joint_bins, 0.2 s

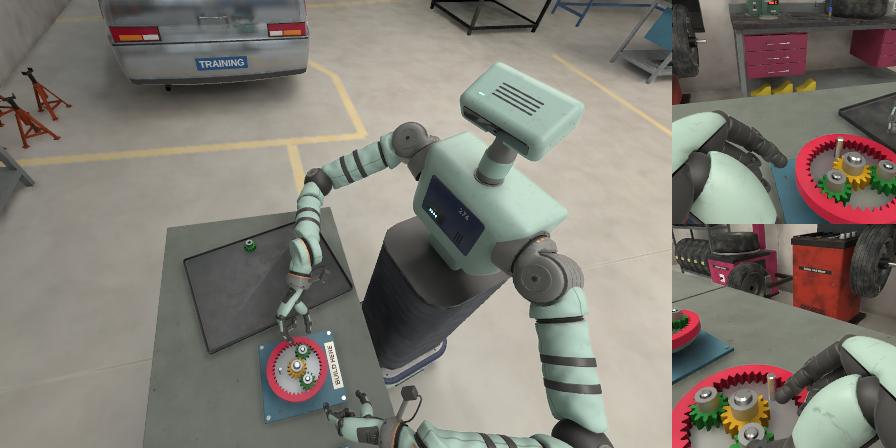R joints 55 32 -52 96 58 -51 91, 529 53 117, -9 72 -69, 99 12 0, 20, tips 12 16 104, 12 63 105, 6 36 62. L joints 29 64 -22 104 106 -54 46, 505 231 148, -9 -70 -71, -99 12 0, 40, tips 12 -3 104, 13 -75 106, 5 -36 62. Torso joints 280. Base. Camera 626 301 878, -34 -53 -77, -89 46 8

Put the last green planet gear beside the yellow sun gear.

114 148 136 148 120 123 143 66 128 128 128 128 128 128 128 128 128 128 128 128 128 129 128 127 127 128 128 128 128 128 128 128 128 128 128 128 128 128
